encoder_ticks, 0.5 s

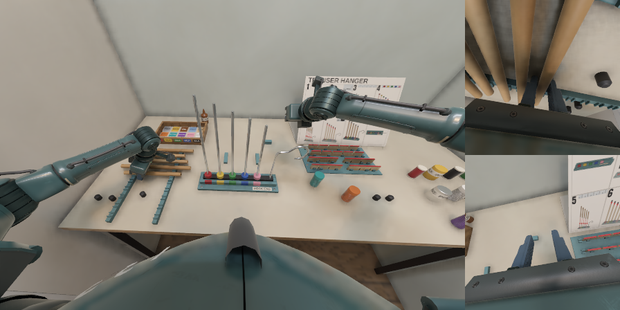R joints 91 45 -97 100 47 -58 -113, 626 -200 967, 74 3 -67, 4 -100 0, 35. L joints 53 51 -66 93 46 -102 -52, 466 381 795, -1 46 -89, -100 -1 0, 20. Torso joints 359. Base. Head 3 46. Camera 109 4 1289, 70 3 -72, 5 -100 0
3088,2564,946,3181,2581,1383,757,35,2649,2624,1296,3106,2569,885,1454,20,359,0,0,2048,2080,2568

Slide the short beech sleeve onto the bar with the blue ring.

3088,2564,947,3181,2581,1382,756,35,2649,2625,1296,3108,2569,884,1455,0,359,0,0,2048,2082,2567
